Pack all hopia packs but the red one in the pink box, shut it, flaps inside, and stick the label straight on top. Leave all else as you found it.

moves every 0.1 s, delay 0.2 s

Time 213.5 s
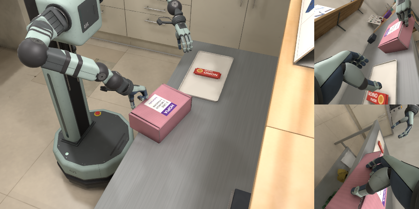C543 R480722488524595482559500581045t513500605i513579606m505536562r491534555e401634456 L527701556511593465474536589062t513498605i518424605m503423605r489423602e494633656

R516499482500492500500m500500497 L506505460501504501500e512507459
R516499483500492500500m500500497r500500498 L506505461502505501500e509507459
R515500483499492500500r500500498 L506505460502505500500
R514500484499493500500m500500497r500500498 L506504463501504500500
R513499486500494499500r500501498 L505503467501504500500
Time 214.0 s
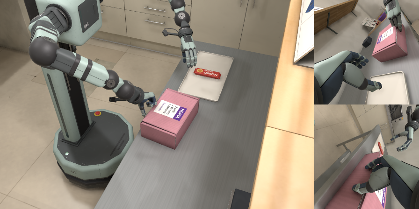C543 R490722477526596487545500589036t513507606i513573607m505537558r491534552e409634458 L531704533506595468482532593062t513498605i518424605m503423605r489423602e501634632

R509499490500495499500m500501498 L503502475
R505499494500497500500 L501502485500502500500
Rr500501499 L500500495
hold
hold
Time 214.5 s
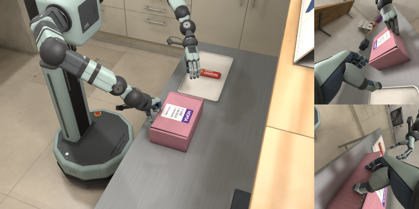C543 R495722471528596490537499593036t513507606i513573607m505537555r491535550e416636460 L533706518504595470487531594062t513498605i518424605m503423605r489423602e502638615

R500499501t500493499i500505499m500500505r500499505
hold
R499499501i500505499m500500505
R496496503i499504499m500499504r500499503
R494491504500502500500
